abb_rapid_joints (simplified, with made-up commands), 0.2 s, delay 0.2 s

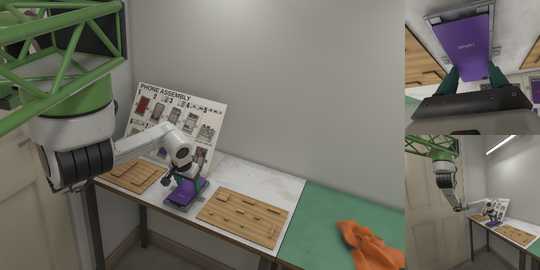R joints -54 48 87 104 -38 -83 -32, 816 -73 842, 37 -8 -93, 21 98 -1, 66. Torso joints 464. Base. Camera -99 -337 1597, 84 21 -50, 27 -96 6
MoveAbsJ [-53.9,48.2,86.9,104.0,-37.9,-82.7,-32.4], v10, fine, tool0;
g_MoveTo 65.6;
Set_torso [464.0];
Set_base [0.0,0.0,0.0];

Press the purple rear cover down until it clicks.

MoveAbsJ [-53.8,47.8,87.1,103.2,-37.7,-82.3,-32.1], v30, fine, tool0;
Set_torso [462.3];
Set_base [0.0,0.2,0.0];
